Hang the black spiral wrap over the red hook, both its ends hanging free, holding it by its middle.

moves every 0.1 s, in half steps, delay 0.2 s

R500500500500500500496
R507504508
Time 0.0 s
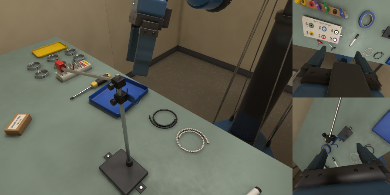C541 R495550339478593470480526594094e552532411 L578549270500600500422500563094e626513329

R516514522501502503486
R528526539503506508500
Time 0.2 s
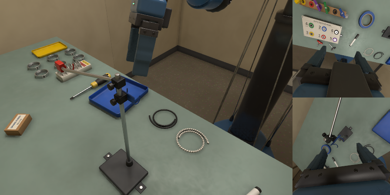C541 R495551339478593470480526594094e553533412 L577549270500600500422500563094e626513329

R541540556504508511489
R552550566505508512500
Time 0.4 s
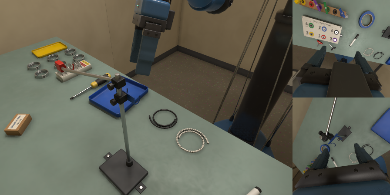C541 R498553343475592471481525595080e557536416 L577549270500600500422500563094e626513329

R553554572507510513492
R545566563510514516500
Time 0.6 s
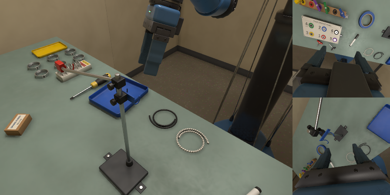C541 R502558349472592473482523596070e560539419 L577549270500600500422500563094e625513329

R528582550512520520492
R520590539512522524500 L500500500
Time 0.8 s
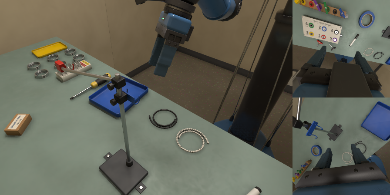C541 R507564356466591477485519597062e568544427 L578549270500600500422500563094e626513329

R516590535512522526492
R516588535513520527500
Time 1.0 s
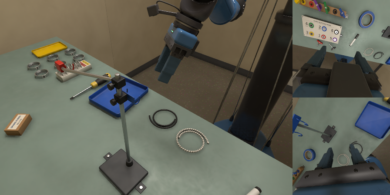C541 R511576363454588486494513599054e577549436 L578548270500600500422500563094e626513329

R519586539513520527492
R520584539511520528500
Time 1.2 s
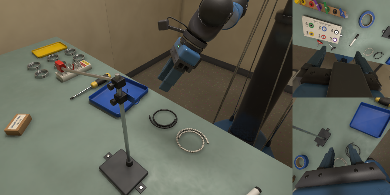C541 R512586366444583494501507600046e581550440 L577549270500600500422500563094e626513329

R520584539511518528500
R520582537509512522500
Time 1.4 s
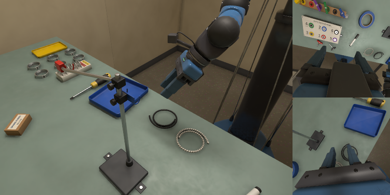C541 R514595371436576503508503600038e583550443 L578549270500600500422500563094e626513329

R523578534505508512500
R522572531502504505500
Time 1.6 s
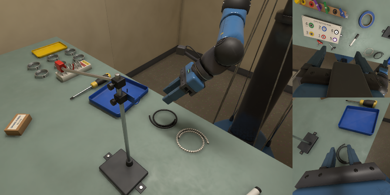C541 R516602374430571508512501599038e584550443 L578548270500600500422500563094e626513329

R521566529
R518550522
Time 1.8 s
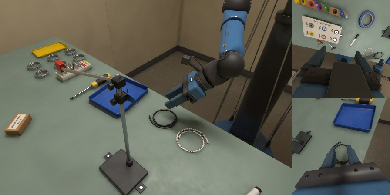C541 R518611378428568511515500599038e585551444 L578549270500600500422500563094e626513329

R512532515
R507518508
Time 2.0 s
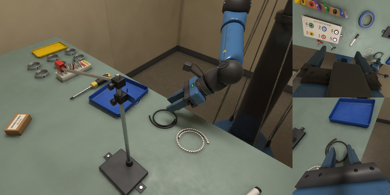C541 R520618380427568511515500599038e585551446 L578549270500600500422500563094e626513329

R504508504
hold
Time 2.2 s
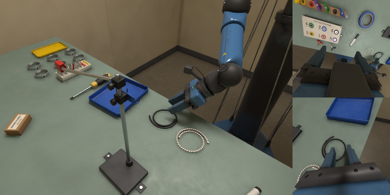C541 R522621382427568511515500599038e586551446 L578549270500600500422500563094e626513329

R500500500
hold
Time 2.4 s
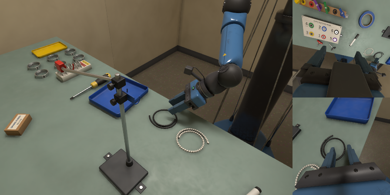C541 R522621382427568510515500599038e586551447 L578549270500600500422500563094e626513329

hold
hold
R500502500
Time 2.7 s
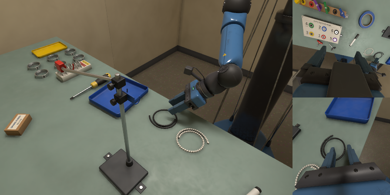C541 R522622382428568510515500599038e586551447 L578549270500600500422500563094e626513329

R502506501
R502508501
R502510501
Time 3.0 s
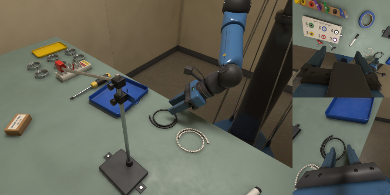C541 R522622382428568511515500599038e586551446 L578549270500600500422500563094e626513329

R500510500
R501510503501498498500
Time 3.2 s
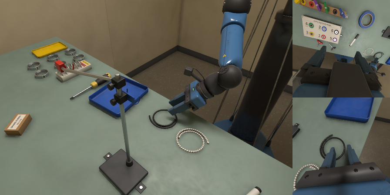C541 R522623382428568511515500599038e585551446 L578549270500600500422500563094e626513329

R501508503
R502510501
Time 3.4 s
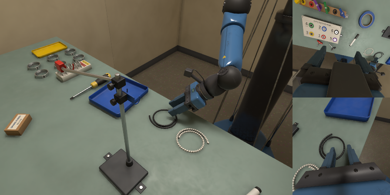C541 R522624382428568511515500599038e585551446 L578549270500600500422500563094e626513329

R500510500
R500510500
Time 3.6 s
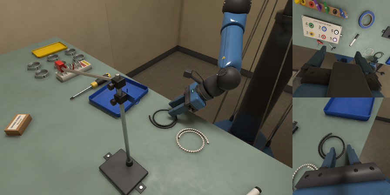C541 R522625382428569510514500599038e585551445 L578549270500600500422500563094e626513329

R500500500
hold
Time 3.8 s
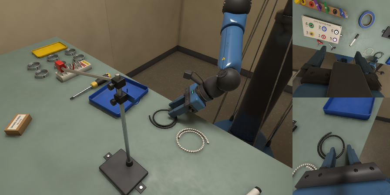C541 R522626382428568510514500599037e585551445 L578548270500600500422500563094e626513329

hold
hold
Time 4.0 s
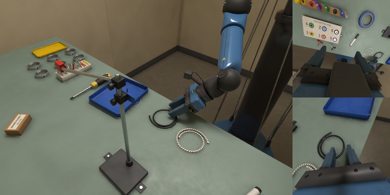C541 R522626382428568510514500599038e585551445 L578548270500600500422500563094e626513329

hold
hold
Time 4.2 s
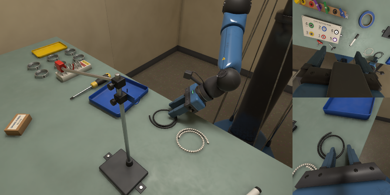C541 R522626382428569510514500599037e585551445 L577549270500600500422500563094e626513329

R498500499500500500463
hold
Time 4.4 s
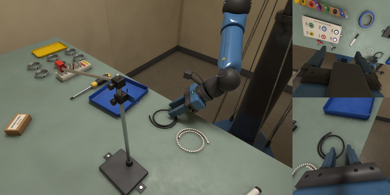C541 R522626382428569510514500599037e585551445 L578548270500600500422500563094e626513329

R500498500
hold
hold
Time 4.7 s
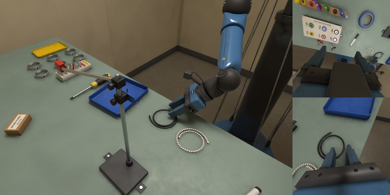C541 R522626382428569510514500599031e585551445 L578549270500600500422500563094e626513329

hold
hold
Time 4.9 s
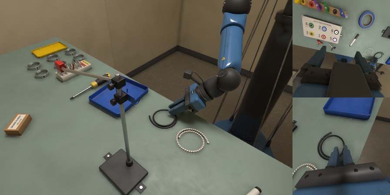C541 R522626382428569510514500599005e585551445 L577549270500600500422500563094e626513329

hold
hold
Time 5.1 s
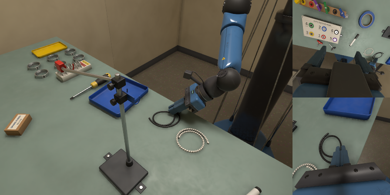C541 R522626382428569510514500599005e585551445 L578549270500600500422500563094e626513329

hold
R498484499499500502500
R496464498
R494442499499502502500
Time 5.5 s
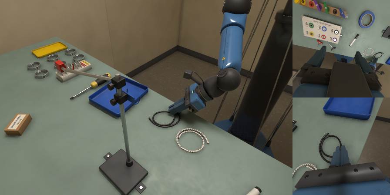C541 R522625382428569510514500599005e585551446 L578549270500600500422500563094e626513329

R492422498496502503500
R493412496
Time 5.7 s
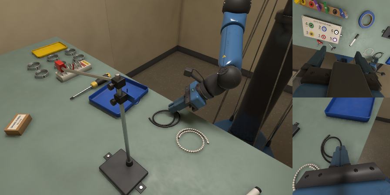C541 R522620382428568510514500599005e586551448 L577549270500600500422500563094e626513329

R493410496498500504500
R487408494498502504500
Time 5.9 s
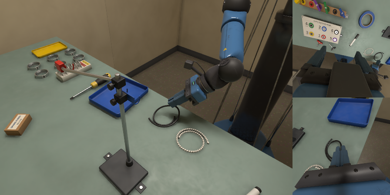C541 R521614382427568509514502599005e586551449 L578549270500600500422500563094e626513329

R483410494498502504500
R478410491496502503500
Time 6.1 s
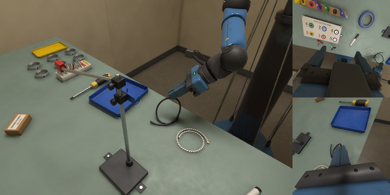C541 R520601381426567509514503599005e587551451 L578549270500600500422500563094e626513329

R472412488496502503500
R463416484496502503500
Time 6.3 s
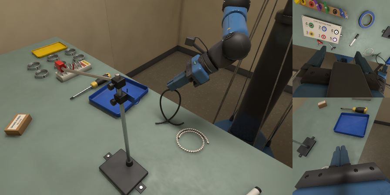C541 R519594381426567508515504599005e587551451 L578549270500600500422500563094e626513329

R454420479496502504500
R446422475496502504500
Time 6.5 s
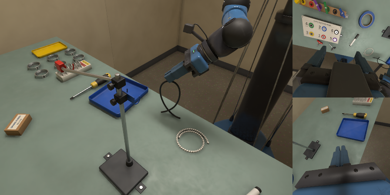C541 R515581379426566508516506599005e585551448 L578549270500600500422500563094e626513329

R438426471496502504500
R430434469494502504500
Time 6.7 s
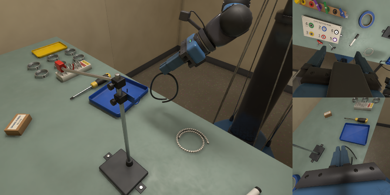C541 R511575377425566507516508598005e584551445 L578549270500600500422500563094e626513329

R425440467493502505500
R421446465493502505500
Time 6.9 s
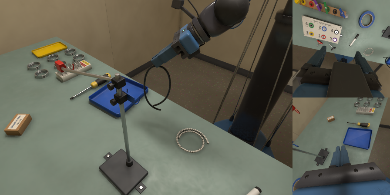C541 R502565373424565506517510598005e579549436 L578549270500600500422500563094e626513329

R420452464493502505500
R420456464493502505500
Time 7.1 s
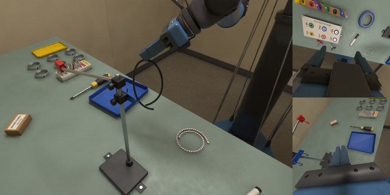C541 R495560370423564506517512598005e577548433 L578549270500600500422500563094e626513329

R423458466494502504500
R433462468494500504500
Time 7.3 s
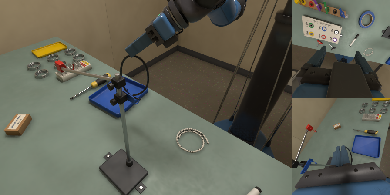C541 R484554365422562505518516597005e569544424 L578549270500600500422500563094e626513329

R447470476496500504500
R463480484496500503500
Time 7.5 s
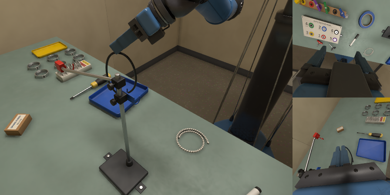C541 R476549361421561504519518596005e563540419 L577549270500600500422500563094e626513329

R479486489497500501500
R489492495
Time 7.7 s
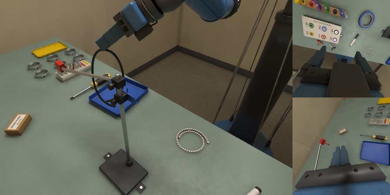C541 R471547359420561503519519596005e562539418 L577549270500600500422500563094e626513329

R498498499499500502500
hold
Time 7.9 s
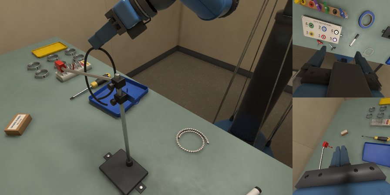C541 R468545358420560503519521596005e559538416 L577549270500600500422500563094e626513329

hold
hold
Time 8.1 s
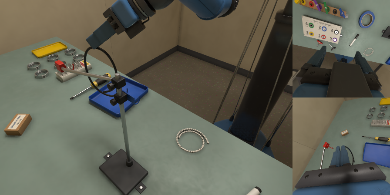C541 R468545357420560503519521596005e560538416 L578549270500600500422500563094e626513329

hold
hold
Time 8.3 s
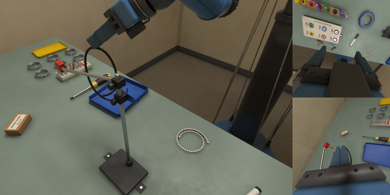C541 R468545357420560502519521596005e560538416 L578549270500600500422500563094e626513329

R499498502
hold
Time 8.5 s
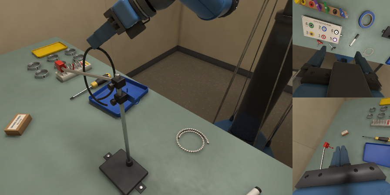C541 R468545357420560502519521596005e560538416 L578549270500600500422500563094e626513329

hold
hold
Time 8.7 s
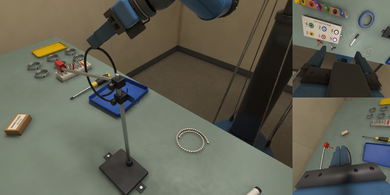C541 R468545358420560503519521596005e560538416 L578549270500600500422500563094e626513329

hold
hold
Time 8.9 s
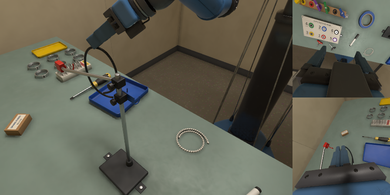C541 R468545358420560503519521596005e560538416 L578549270500600500422500563094e626513329

hold
hold
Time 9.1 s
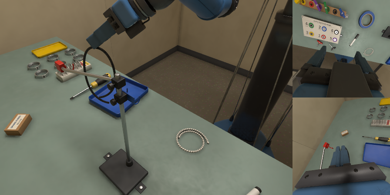C541 R468545358420560503519521596005e560538416 L578549270500600500422500563094e626513329

hold
hold
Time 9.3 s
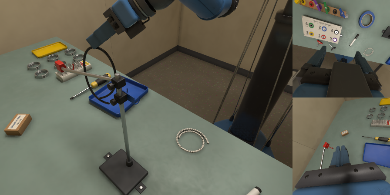C541 R468545358420560503519521596005e560538416 L578549270500600500422500563094e626513329

hold
hold
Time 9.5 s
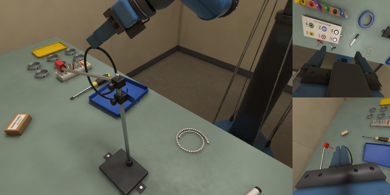C541 R468545358420560503519521596005e560538416 L578549270500600500422500563094e626513329

hold
hold
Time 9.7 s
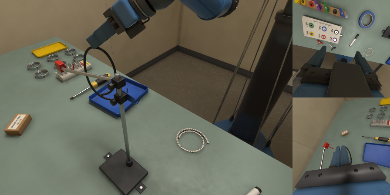C541 R468545358420560503519521596005e560538416 L578549270500600500422500563094e626513329

hold
hold
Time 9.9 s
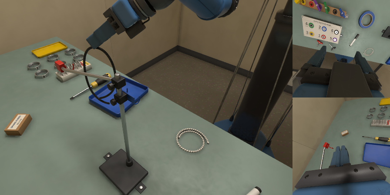C541 R468545358420560503519521596005e560538416 L578549270500600500422500563094e626513329

hold
hold
